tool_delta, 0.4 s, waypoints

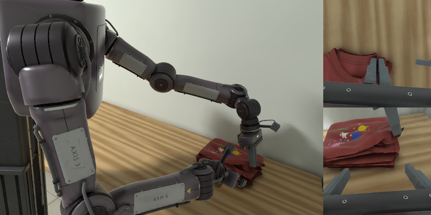R 301 505 700, 55 50 67, 77 0 -63, 110. L 404 477 745, 26 94 -21, -64 0 -77, 3. Base. Camera 581, 4 37 93, 99 -12 0

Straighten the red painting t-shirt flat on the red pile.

L500500507500500499497 B500500500
